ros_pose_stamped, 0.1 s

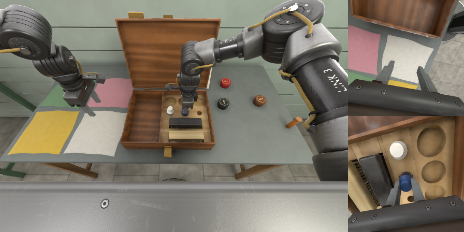R 509 -58 94, 0 0 -100, 100 0 0, 26. L 441 324 204, 1 0 -100, -100 1 -1, 58. Base. Head 0 57. Camera 120 0 633, 54 0 -84, 0 -100 0
right_pose: {position: {x: 0.5093, y: -0.0576, z: 0.0938}, orientation: {x: -0.708, y: -0.706, z: 0.000, w: 0.002}}
right_gripper: {position: 0.0260}
left_pose: {position: {x: 0.4411, y: 0.3242, z: 0.2036}, orientation: {x: -0.704, y: 0.710, z: -0.001, w: 0.003}}
left_gripper: {position: 0.0583}
base: {forward: 0.0000, left: 0.0000, turn_left: 0.000}
head: {pan: 0.001, tilt: 0.999}

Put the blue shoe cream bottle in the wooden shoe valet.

right_pose: {position: {x: 0.5096, y: -0.0574, z: 0.0937}, orientation: {x: -0.708, y: -0.706, z: -0.001, w: 0.001}}
right_gripper: {position: 0.0440}
left_pose: {position: {x: 0.4410, y: 0.3243, z: 0.2036}, orientation: {x: -0.704, y: 0.710, z: -0.001, w: 0.003}}
